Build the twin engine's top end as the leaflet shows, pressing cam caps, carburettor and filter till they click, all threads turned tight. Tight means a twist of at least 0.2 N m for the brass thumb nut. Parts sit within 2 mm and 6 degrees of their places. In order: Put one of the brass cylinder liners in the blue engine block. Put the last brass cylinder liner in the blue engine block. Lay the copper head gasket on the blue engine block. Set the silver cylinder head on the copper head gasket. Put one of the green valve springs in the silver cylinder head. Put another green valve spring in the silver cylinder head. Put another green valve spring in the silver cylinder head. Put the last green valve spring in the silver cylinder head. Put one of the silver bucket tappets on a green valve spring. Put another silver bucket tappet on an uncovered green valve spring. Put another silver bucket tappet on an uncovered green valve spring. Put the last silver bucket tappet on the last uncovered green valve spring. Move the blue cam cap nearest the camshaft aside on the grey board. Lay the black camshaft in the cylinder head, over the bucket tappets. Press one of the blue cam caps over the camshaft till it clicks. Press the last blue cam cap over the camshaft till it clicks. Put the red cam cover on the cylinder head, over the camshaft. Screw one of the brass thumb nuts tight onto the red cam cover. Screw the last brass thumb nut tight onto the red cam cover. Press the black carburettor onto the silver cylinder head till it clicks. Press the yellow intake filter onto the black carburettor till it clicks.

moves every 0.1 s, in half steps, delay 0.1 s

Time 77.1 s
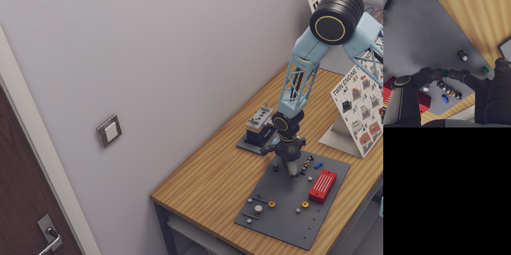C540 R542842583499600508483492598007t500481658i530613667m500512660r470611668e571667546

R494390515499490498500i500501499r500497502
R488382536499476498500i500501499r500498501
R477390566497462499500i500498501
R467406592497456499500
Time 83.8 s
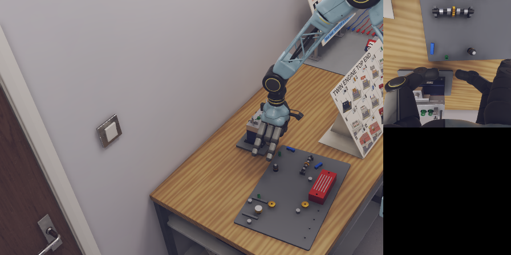C540 R537831610497600494448494415034t500470658i530622660m500528660r470623659e604671588

R504536491498476501500
R503530494
R502520499i500503497
hold
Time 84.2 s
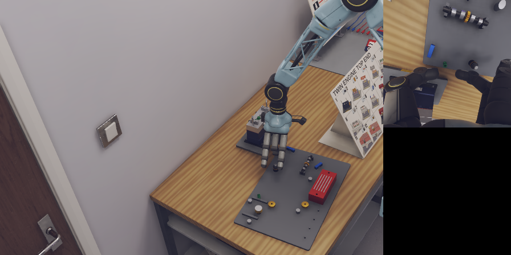C540 R538839608498600493466492406034t500470658i530621661m500528660r470623659e603676592

R500502500
Ri500503497
hold
Ri500503497
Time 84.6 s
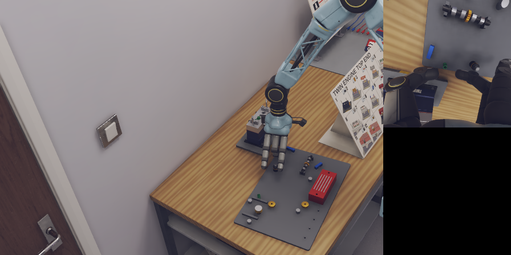C540 R538841608498600493466493406034t500470658i530619662m500528660r470623659e602677593

Ri500503497
Ri500506494
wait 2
R501510502t500503500m500497500r500502498
R501522502t500505500m500495500
R501532502
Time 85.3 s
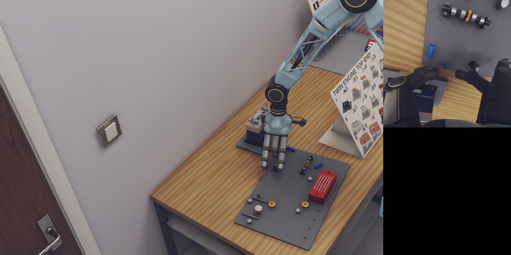C540 R538841608498600493465493406033t500471658i530619662m500527660r470623659e602677593

R501532502t500503500m500495500
R501526502t500503500m500495500
R500522500m500495500
R500514500t500503500m500495500
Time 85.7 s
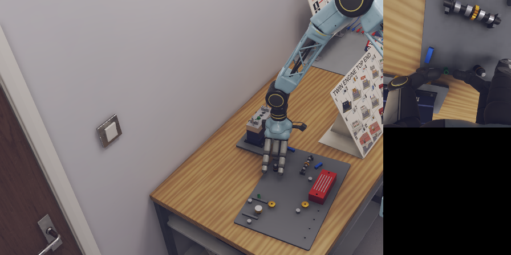C540 R538847609498600493465492406023t500475658i530619662m500521660r470622660e599681595

R500508500t500504500m500495500
Rt500504500m500495500
Rt500504500m500495500
Rt500504500m500495500
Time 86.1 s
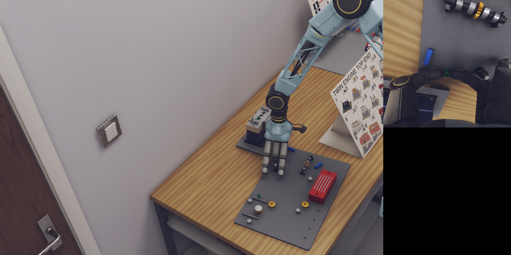C540 R538849609498600493465493406013t500478658i530619662m500515660r470622660e598683595

Rt500504500m500495500
Rt500500499m500499499
Rt500501498i500504497m500497497r500501499
Ri500501500r500497502
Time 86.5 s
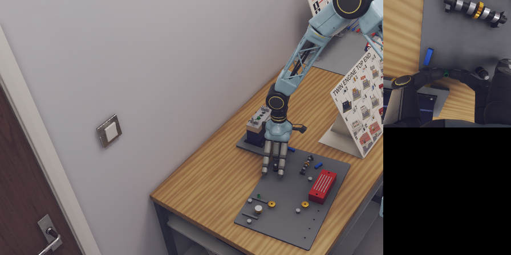C540 R538849609498600493465493406008t500481658i530619662m500512661r470622660e598683595

R500494500t500503499i500498502m500496498r500495504
R500486500i500495504r500496503
R499470503i500495504r500499501
R498454505
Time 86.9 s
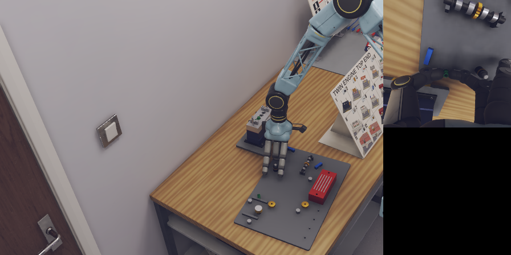C540 R538848609498600493465493406007t500481657i530618663m500512659r470614666e599682595

R495444512500510500500i500498502
R494444515502528499500
R491444521501546497500
R490442526501558497500
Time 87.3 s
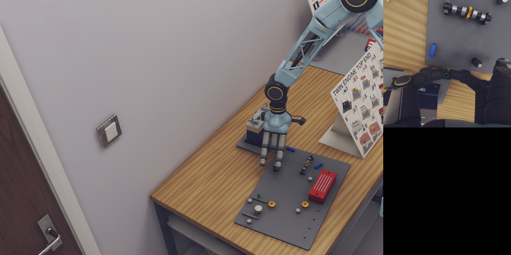C540 R537838611497600494458493410007t500481658i530613666m500512660r470614666e603676592

R488440532501564497500
R489442534503564496500
R486444536503564498500
R485444538502564499500
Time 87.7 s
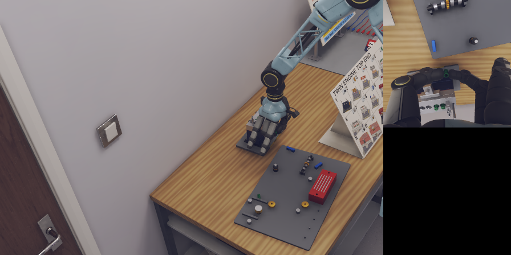C540 R535826616497600496424495435007t500481658i530612667m500512660r470614666e602669584

R484446541502564499500
R484448546502562499500
R481454547500562500500
R482456549501562502500
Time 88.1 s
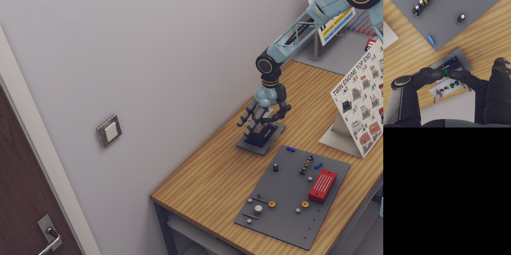C540 R532816625496600499403496474007t500481658i530612668m500512660r470614666e601664578

R482464554501562502500
R478474556503560501500
R479494553501558502500
R481516545501554502500
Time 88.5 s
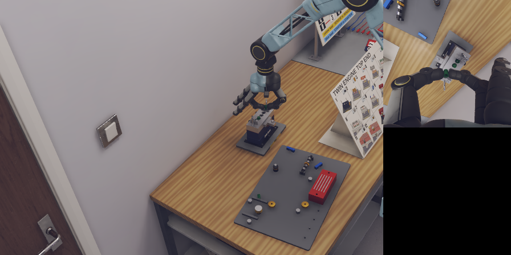C540 R528808635495600501402495518007t500481658i530612668m500512660r470614666e597665575

R488534532501548502500
R493542520501542502500
R497540511502532503500
R500536504501518502500
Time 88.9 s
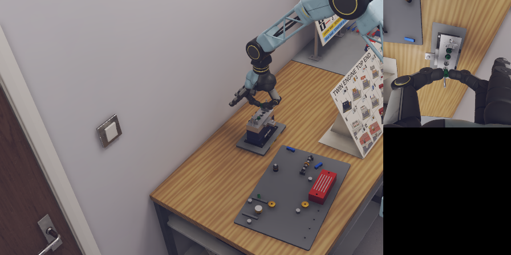C540 R525813642495600503414494550007t500481658i530612668m500512660r470615666e591670577

R501528502
R498518501
R500506500503500501500
hold
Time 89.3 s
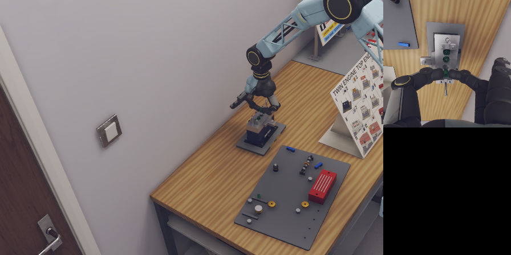C540 R525819643495600503418494557007t500481658i530612668m500512660r470614666e588673578

hold
hold
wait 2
R498502501
R498504501497500499500
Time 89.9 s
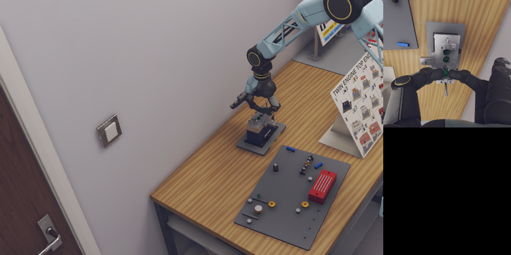C540 R525819643494600504418493557007t500481658i530612668m500512660r470614666e588673577

R498508501
R498508501499500498500
R499510498
R499508498
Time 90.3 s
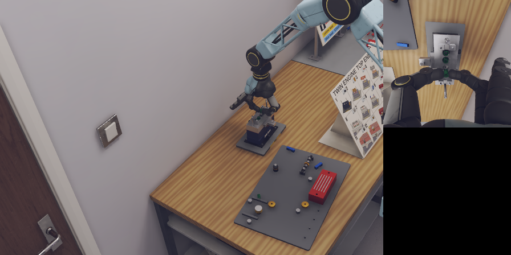C540 R524820643495600503418494557007t500481658i530612668m500512660r470614666e587674578

R502510499
R503510501
R500510500
R500508500
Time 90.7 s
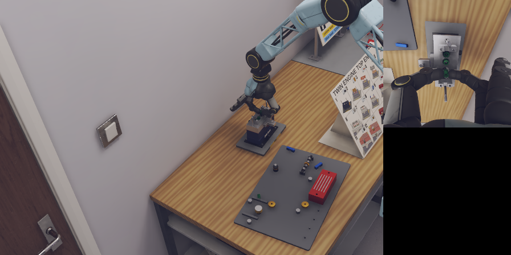C540 R524822643495600503418494557007t500481658i530612668m500512660r470614666e586675579

R500506500
hold
hold
Rt500501500i500501499m500498500
